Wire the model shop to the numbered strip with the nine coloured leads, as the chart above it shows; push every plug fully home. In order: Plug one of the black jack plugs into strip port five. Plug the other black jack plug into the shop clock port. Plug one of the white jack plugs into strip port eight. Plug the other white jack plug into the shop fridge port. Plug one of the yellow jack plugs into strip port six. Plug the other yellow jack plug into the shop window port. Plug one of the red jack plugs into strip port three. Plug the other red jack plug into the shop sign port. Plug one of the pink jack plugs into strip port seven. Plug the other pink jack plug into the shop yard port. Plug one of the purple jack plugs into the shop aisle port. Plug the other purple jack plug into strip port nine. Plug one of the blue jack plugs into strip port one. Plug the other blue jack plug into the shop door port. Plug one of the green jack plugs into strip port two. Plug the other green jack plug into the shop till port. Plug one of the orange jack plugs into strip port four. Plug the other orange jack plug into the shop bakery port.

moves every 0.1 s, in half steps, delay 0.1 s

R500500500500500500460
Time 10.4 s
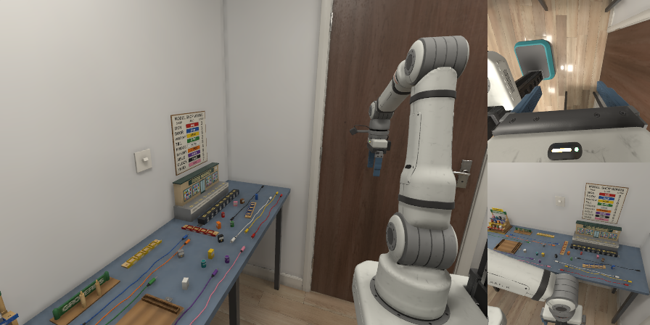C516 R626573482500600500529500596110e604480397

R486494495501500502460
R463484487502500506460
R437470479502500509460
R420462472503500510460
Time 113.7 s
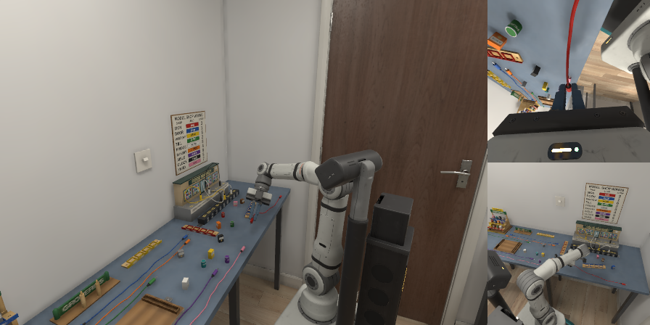C516 R506630495469578446595525482011e578572451

R492430497514474516500
R491432496514474516500
R491434496515478517500
R492436497518480516500
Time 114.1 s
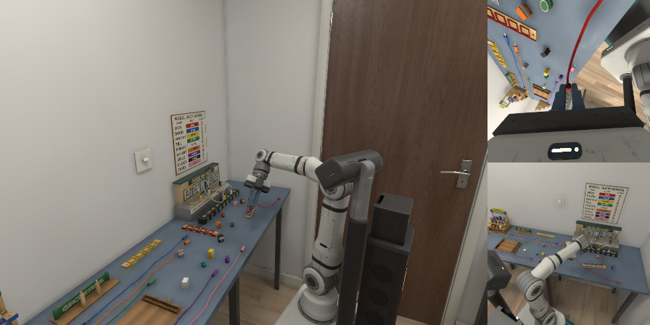C516 R504613494470581449592538506011e579572450

R493440500520484517500
R491444506521486519500
R489446517523490520500
R487448527523494520500
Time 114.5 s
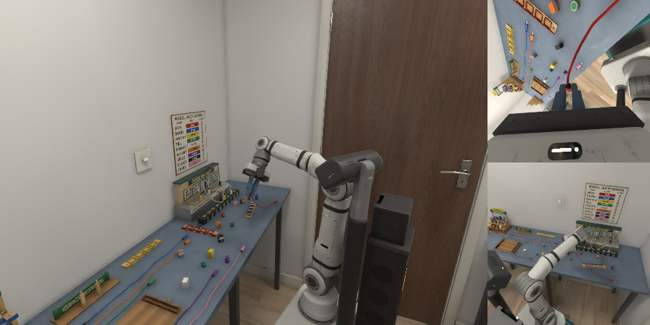C516 R502600495465584459585547523011e581572449

R485452538525498521500
R482456546528500523500
R481456552530502524500
R482454555530504524500
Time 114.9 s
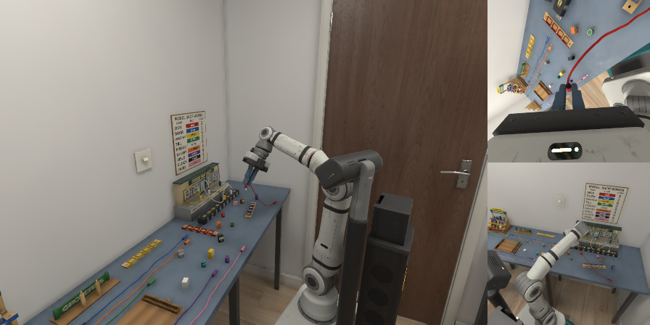C516 R499590504452584474576554535011e580572449

R482454557531506522500
R482454557532504521500
R479452558533504519500
R478450560535504520500
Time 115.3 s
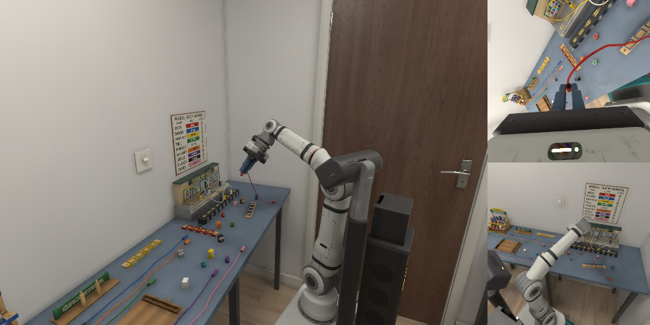C516 R495580516439579495569556546011e579572450

R480448561535502520500
R482448562534502517500
R479450562534504517500
R478454560535504515500
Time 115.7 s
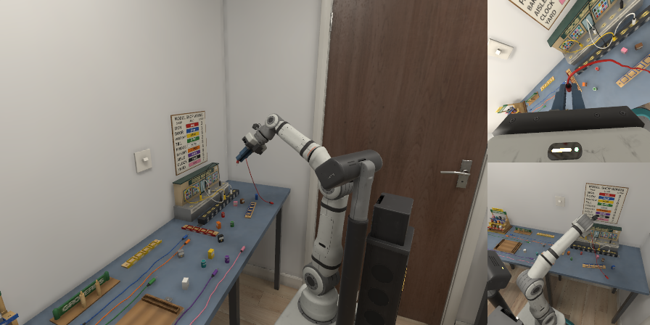C516 R491570528430570512563553557011e578572452

R476472551533502512500
R473496542530500509500
R469530525523496505500
R465560511520492499500
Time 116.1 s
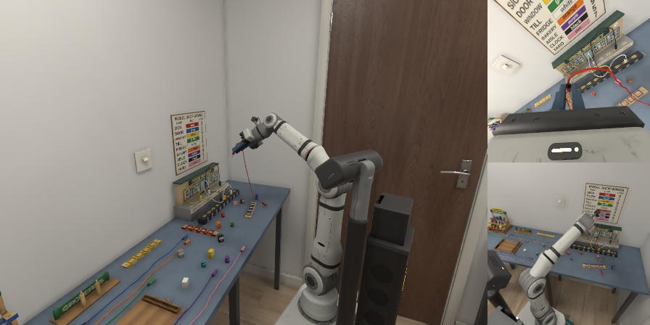C516 R485565540424558530559542569011e577572453

R461584501518490495500
R460596496515488491500
R461598498512488489500
R457598508511486486500
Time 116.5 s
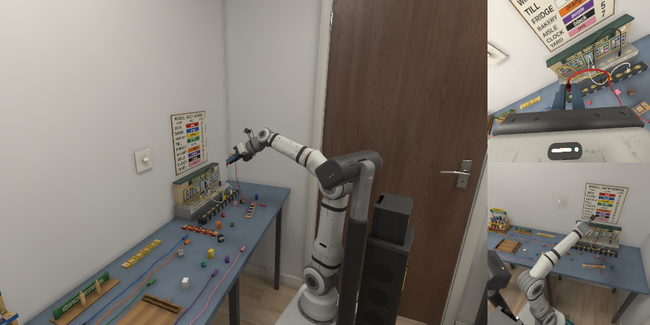C516 R478580540424557531555531577011e578572452

R452594519511486486500
R450588530514486485500
R450584537514486485500
R456580538513488487500
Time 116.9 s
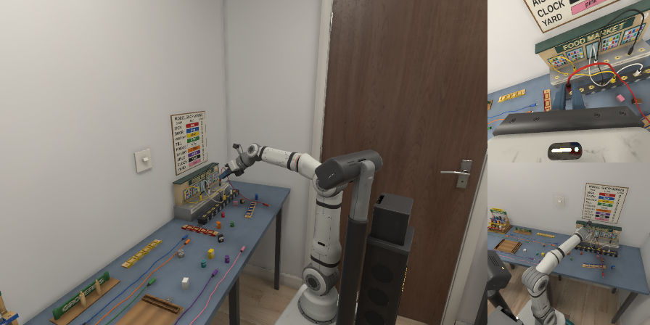C516 R467603545428563529549516586011e571572461

R462578533512490489500
R470574524510490488500
R481572514508492488500
R488568507505492492500
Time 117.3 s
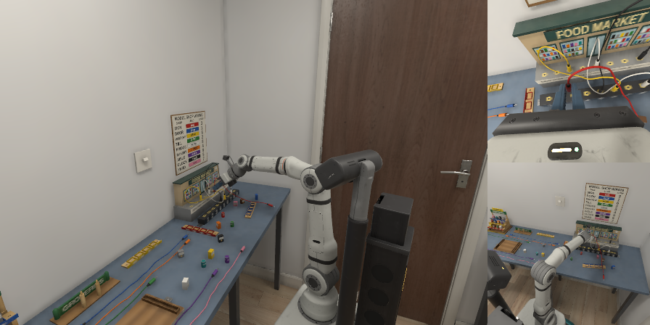C516 R460618551431567528543506590011e565573467

R492560502504494493500
R493552503
R497542501501498498500
R499528502
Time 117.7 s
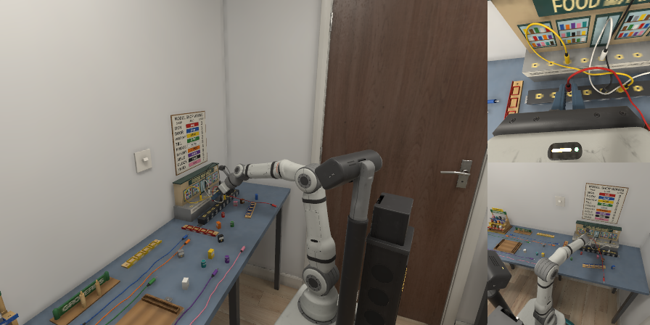C516 R458633552434570528539501592011e561574471

R500514500
hold
hold
hold
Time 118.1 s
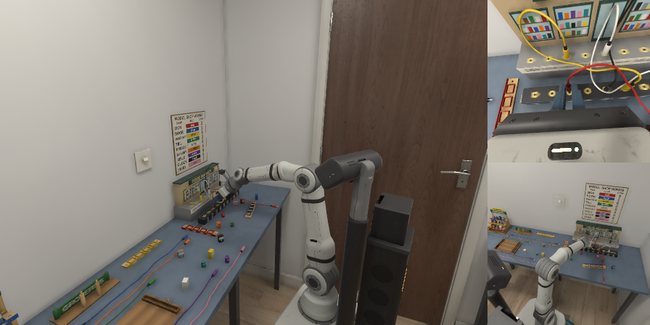C516 R458635552434569528539501592011e560574471

hold
hold
R500506500
R500514500
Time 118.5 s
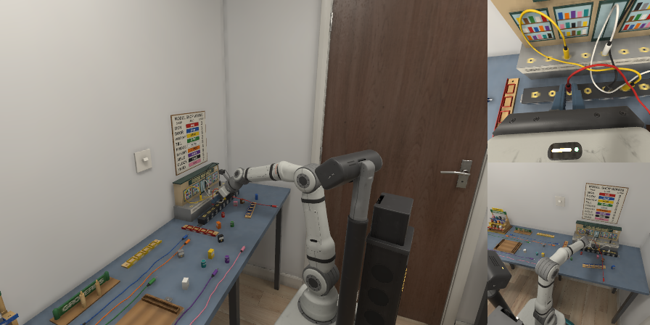C516 R457635552434569528539501592011e560574471

R499518502
R499520502
R499522502501500498500
R500526500499500497500
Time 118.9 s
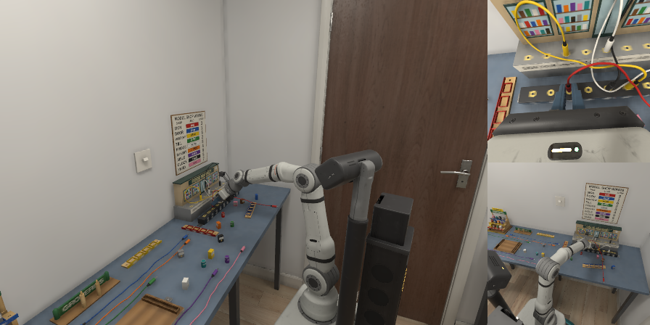C516 R457639552433569528539501592011e560574472

R499532502499500494500
R499530502
R499530502
R499518502
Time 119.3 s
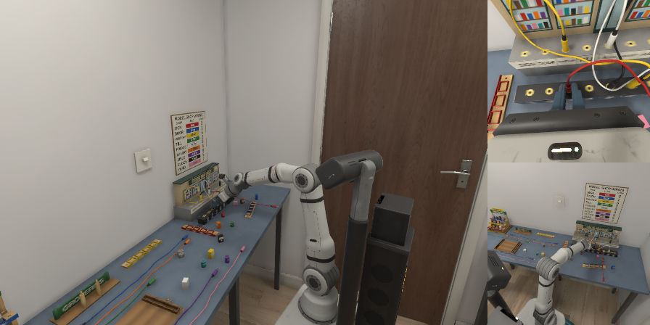C516 R457642552434569528539500592011e559574472

R500510500498500496500
R502502501498500499500
R502500501
hold
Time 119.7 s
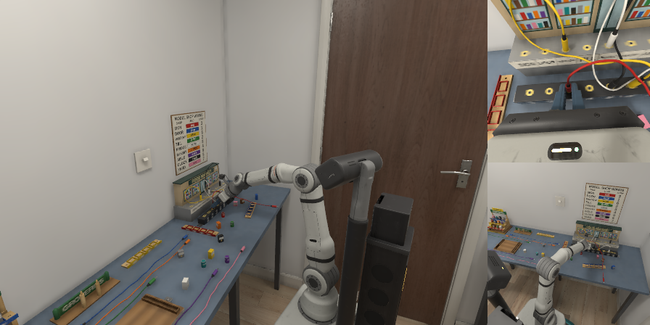C516 R457642552434569528539500592011e559574472

hold
R502500501500500500511
hold
hold
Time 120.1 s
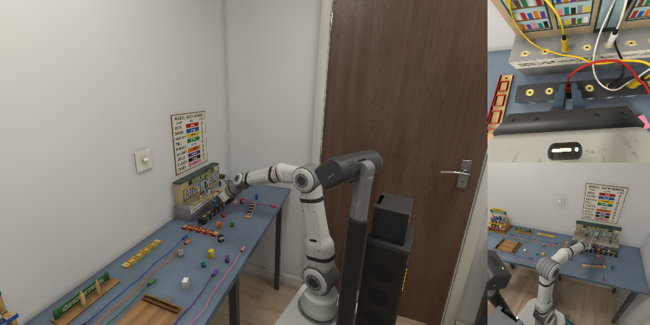C516 R457642552434569528539500592019e559574472

hold
hold
hold
R510488495
R521476490
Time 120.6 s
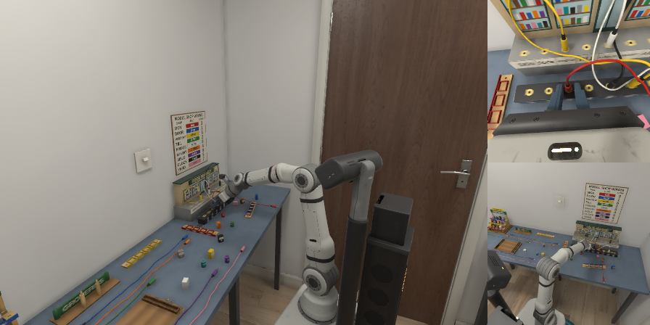C516 R458642552434570528539500592022e560574471

R533464486500498496500
R536460485500496488504
R539456484501492484500
R539456484502488478500
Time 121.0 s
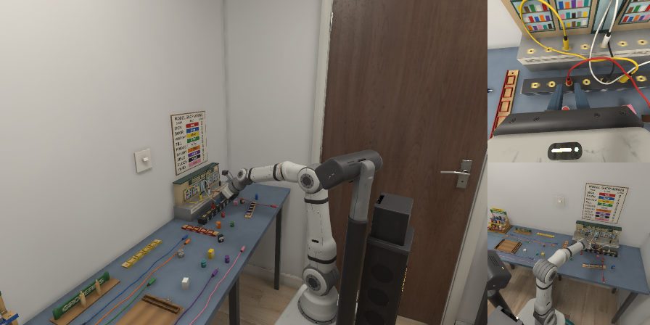C516 R464634549437573526537498593026e565573466

R536456488502486471500
R534458488503484466500
R537466495501482465500
R539474502501482465500
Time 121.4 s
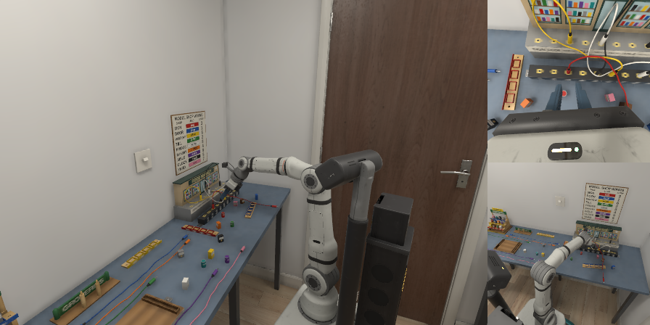C516 R471625547449583522527491596026e566573466

R543484511501482465500
R547494516504482464500
R551498521504482464500
R551500521501482465500
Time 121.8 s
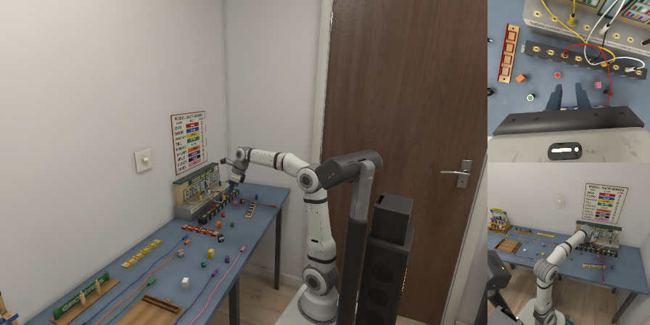C516 R482621549472594518508484598026e562574470

R551502524501482465500
R551500524504482464500
R553500522504484464500
R553500522501484465500
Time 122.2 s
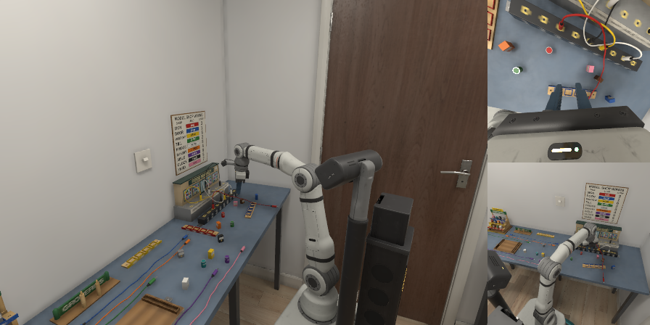C516 R493621554494598517490482598026e558575475

R551500524501482465500
R551500524503482466500
R553500522504482464500
R551500524504482464500
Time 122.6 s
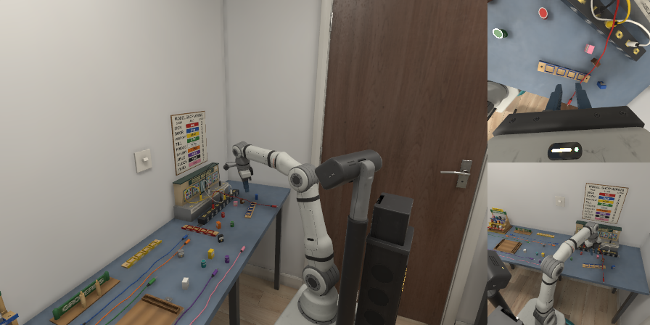C516 R505621559517597519473486595026e556576478

R551500524504484464500
R553498522503484466500
R548498521502484468500
R546498520502484468500
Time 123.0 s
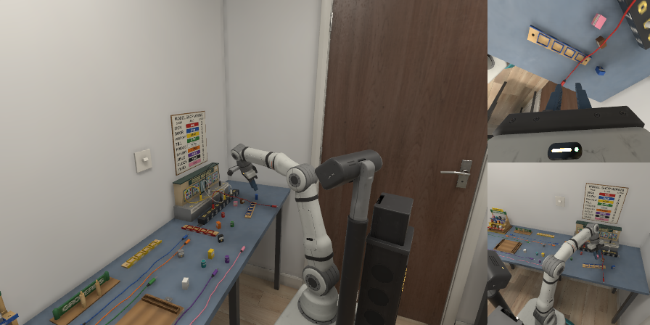C516 R516621563538589524459493591026e555576479

R537500517503486473500
R527498513503490481500
R515498507
R506500502500498496500
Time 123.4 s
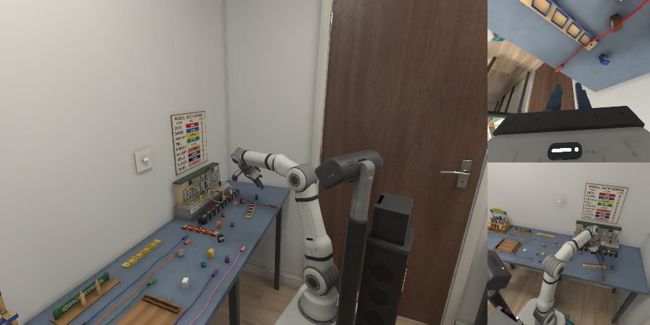C516 R523621567550581530450500586026e555576479

hold
R500500500500500500500
hold
hold
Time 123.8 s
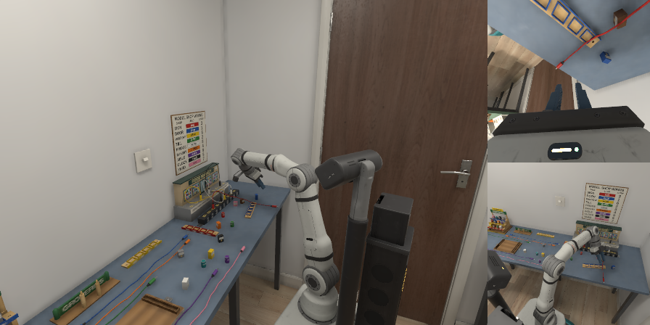C516 R523621567551581530449500586026e555576479

hold
R509508501501510498500
R517520504500518496500
R525530506500526496500
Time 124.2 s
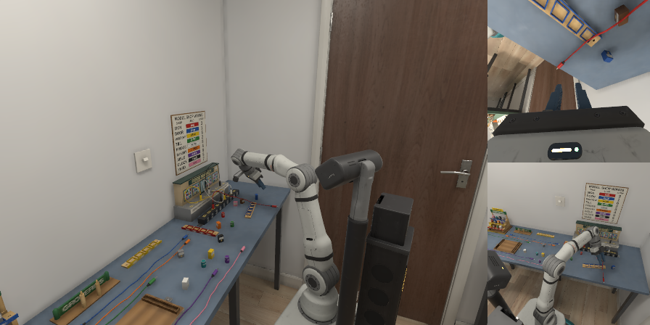C516 R525623567554580527455500589026e554577480

R528536504500532496500
R533538504500536493500
R532538506500536493500
R532538506502536494500
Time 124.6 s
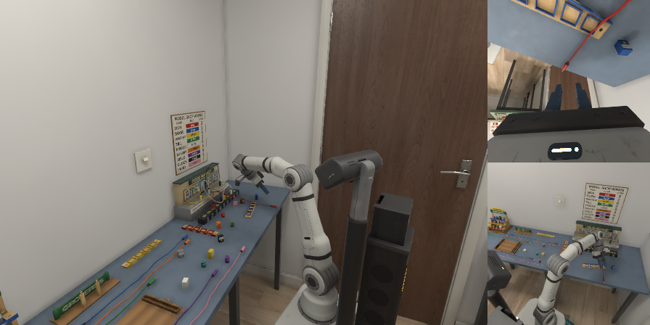C516 R532631568562577512479501598026e551579487

R533538504502536494500
R528540504500536493500
R525540502500534493500
R520542499502532494500
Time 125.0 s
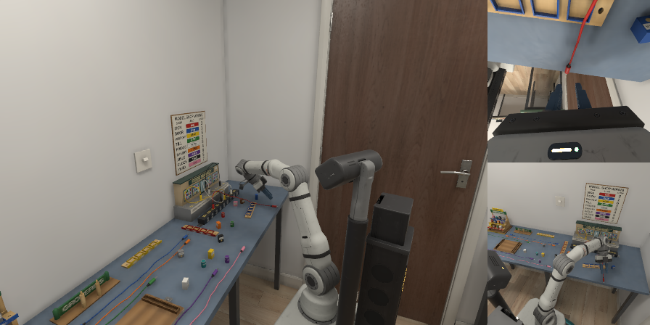C516 R538640569567574495506501600026e549582494

R517544496502530494500
R511544498500522496500
R506540499499514497500
R501530498
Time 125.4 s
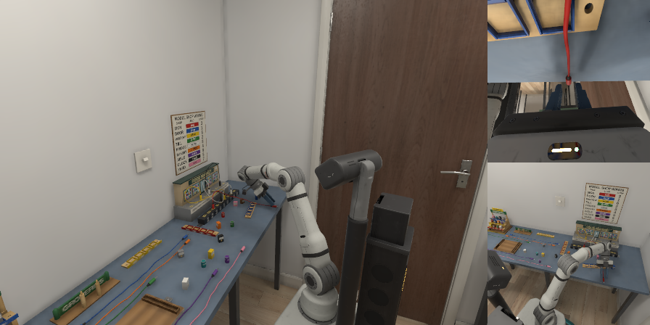C516 R541649568568572484523500597026e548585500

R500522500
R500510500
R500506500500500500474
hold
hold
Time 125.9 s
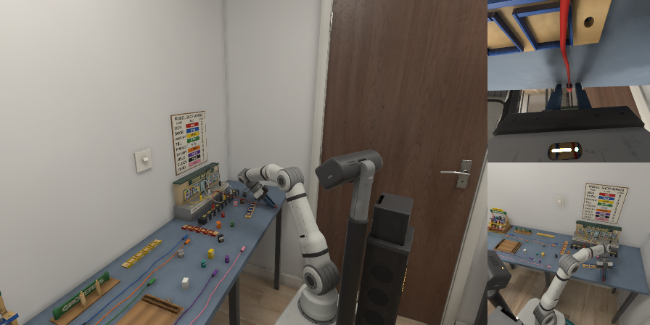C516 R541651568568571484523500597026e547586501

hold
hold
hold
hold
